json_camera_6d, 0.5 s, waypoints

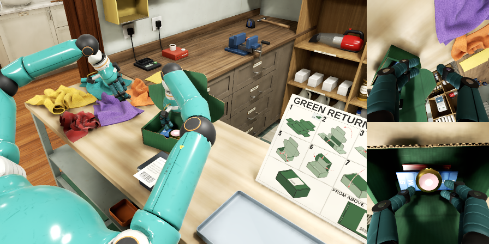R -22 22 1111, 7 77 63, -90 -23 38, 54, tips 0 -34 145, 12 41 147, -12 34 147. L -224 -114 1119, 36 56 74, -21 -73 65, 35, tips 0 27 145, 12 -25 146, -12 -25 146. Base. Camera 1555, -2 -83 -55
{"right": {"position": [-0.022, 0.022, 1.111], "rotation": [-0.439, 0.589, -0.679, -0.896, -0.232, 0.379], "gripper": 0.054, "thumb": [0.000, -0.034, 0.145], "index": [0.012, 0.041, 0.147], "middle": [-0.012, 0.034, 0.147]}, "left": {"position": [-0.224, -0.114, 1.119], "rotation": [-0.908, 0.393, 0.147, -0.209, -0.727, 0.655], "gripper": 0.035, "thumb": [0.000, 0.027, 0.145], "index": [0.012, -0.025, 0.146], "middle": [-0.012, -0.025, 0.146]}, "base": [0.000, 0.000, 0.000]}

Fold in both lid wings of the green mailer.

{"right": {"position": [0.020, -0.012, 1.047], "rotation": [-0.152, 0.718, -0.679, -0.985, -0.052, 0.166], "gripper": 0.069, "thumb": [0.000, -0.043, 0.145], "index": [0.012, 0.042, 0.146], "middle": [-0.012, 0.042, 0.147]}, "left": {"position": [-0.200, -0.131, 1.136], "rotation": [-0.924, 0.297, 0.241, -0.091, -0.783, 0.616], "gripper": 0.035, "thumb": [0.000, 0.027, 0.146], "index": [0.012, -0.026, 0.147], "middle": [-0.012, -0.026, 0.146]}, "base": [0.000, 0.000, 0.000]}
